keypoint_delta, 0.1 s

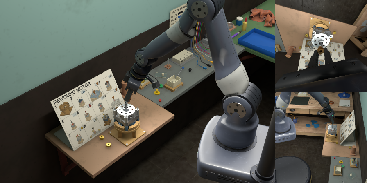R -48 977 1218, -34 94 9, -25 0 -97, 21. Base. Camera 1189, -1 62 79, 100 1 0

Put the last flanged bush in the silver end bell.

R492501497495499491500498512 B500500500
